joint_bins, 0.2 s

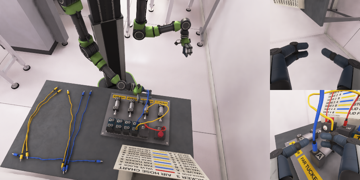R joints -27 0 66 117 -37 -34, 569 69 88, 94 32 -8, 33 -95 3, 26, tips 0 -23 129, 12 21 131, -12 21 131. L joints 64 -9 120 20 -99 -74, 384 480 200, 87 -17 -47, -43 21 -88, 31, tips 0 24 129, 12 -24 130, -12 -24 130. Torso joints 735. Base. Camera 973 -240 1073, -46 22 -86, 39 92 2

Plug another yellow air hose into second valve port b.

128 128 128 128 128 128 60 128 130 128 128 128 128 128 128 128 128 128 128 128 128 128 63 128 128 128 128 128 128 128 128 128 128 128 128 128
